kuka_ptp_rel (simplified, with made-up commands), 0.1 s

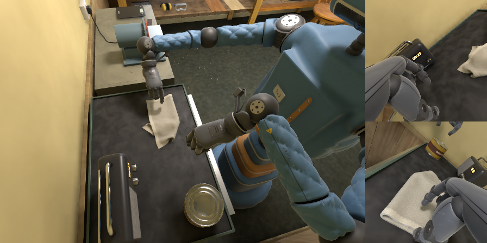R joints 72 33 -54 54 103 -86 -75, 597 -236 45, 0 11 -99, 0 99 11, 29, tips 17 15 124, 26 77 125, 6 44 75, -13 41 67. L joints 93 33 -78 117 54 -94 78, 510 94 165, 7 -1 -100, -100 2 -7, 28, tips 17 -16 123, 26 -77 125, 6 -44 75, -13 -41 67. Torso joints 406. Camera 644 303 670, -17 -51 -84, -97 25 4

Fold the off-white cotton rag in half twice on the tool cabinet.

R: PTP_REL {A1 -0.29, A2 -0.27, A3 -0.04, A4 -0.47, A5 -0.10, A6 0.07, A7 -0.27}
R: GRIP(28.8)
